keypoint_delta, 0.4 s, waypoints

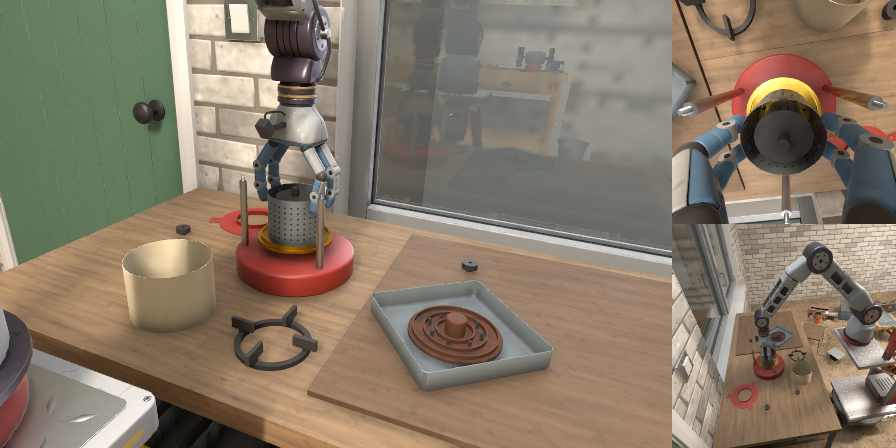R -56 265 743, -1 100 -1, -87 0 50, 82, tips 18 -49 147, 18 49 147, -18 49 147, -18 -49 146. Camera 402, 1 39 92, 100 -4 0

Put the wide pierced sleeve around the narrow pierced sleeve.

R500502500508500496493499505t500494500i500506500m500506500r500493500
